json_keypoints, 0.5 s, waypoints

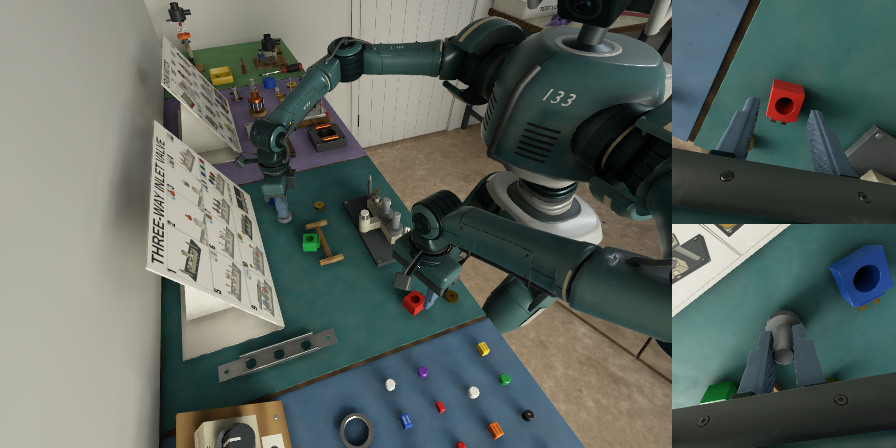R 564 -202 34, 0 0 -100, -35 -94 0, 17. L 379 146 54, 0 0 -100, 32 -95 0, 45. Base. Camera 636 442 617, -22 -67 -71, -94 34 -3
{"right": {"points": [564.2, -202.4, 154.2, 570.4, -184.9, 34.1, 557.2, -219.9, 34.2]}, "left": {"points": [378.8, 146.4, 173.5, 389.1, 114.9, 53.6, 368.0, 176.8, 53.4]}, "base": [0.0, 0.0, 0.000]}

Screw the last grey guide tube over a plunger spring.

{"right": {"points": [465.9, -174.3, 209.4, 463.5, -158.5, 89.5, 468.1, -188.6, 89.3]}, "left": {"points": [378.6, 146.4, 173.3, 388.9, 114.9, 53.4, 367.8, 176.8, 53.2]}}
